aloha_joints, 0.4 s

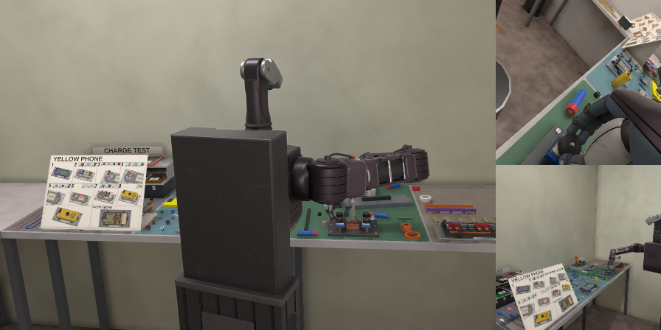R joints 86 34 -101 78 127 -66 -81, 496 -72 57, 1 0 -100, -39 92 0, 18, tips 13 24 104, 21 55 106, 5 54 105, -8 33 51, -17 33 46. Torso joints 610. Base. Camera -1014 -494 669, 87 43 -26, 43 -90 -5
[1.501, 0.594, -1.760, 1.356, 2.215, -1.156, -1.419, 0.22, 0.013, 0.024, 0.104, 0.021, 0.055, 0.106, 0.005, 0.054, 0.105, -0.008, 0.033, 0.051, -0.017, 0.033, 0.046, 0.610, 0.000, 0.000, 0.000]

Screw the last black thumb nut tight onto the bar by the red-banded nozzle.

[1.530, 0.632, -1.803, 1.426, 2.213, -1.043, -1.292, 0.03, 0.014, 0.036, 0.101, 0.019, 0.047, 0.104, 0.005, 0.051, 0.103, -0.008, 0.033, 0.048, -0.018, 0.033, 0.044, 0.609, 0.000, 0.000, 0.000]
